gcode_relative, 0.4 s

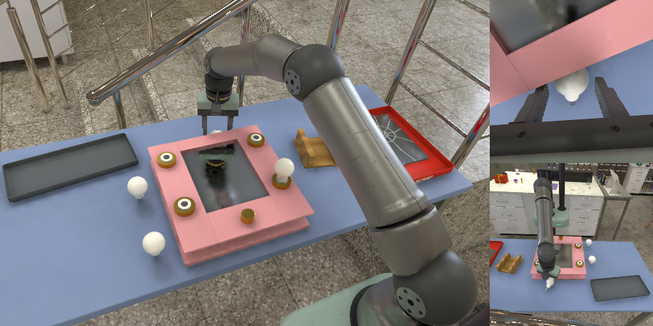R 698 91 907, 0 0 -100, 35 94 0, 58. Base. Camera -72 414 1626, 62 -34 -71, -41 -91 8

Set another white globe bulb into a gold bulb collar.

G91 G1 X0.0 Y-0.1 Z-29.9
